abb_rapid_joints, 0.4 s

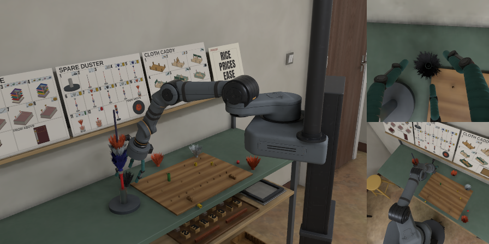R joints -33 43 90 57 11 6 134, 766 -2 71, 46 -6 -89, 34 -91 23, 98. Torso joints 986. Base. Camera -136 1270 888, 40 -85 -35, -91 -41 -4
MoveAbsJ [-33.4,42.8,89.7,57.5,11.1,6.1,133.8], vmax, fine, tool0;
g_MoveTo 98.0;
Set_torso [985.8];
Set_base [0.0,0.0,0.0];

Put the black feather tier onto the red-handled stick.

MoveAbsJ [-29.4,37.6,95.4,48.7,2.7,9.2,141.7], vmax, fine, tool0;
Set_base [0.1,-0.1,0.0];
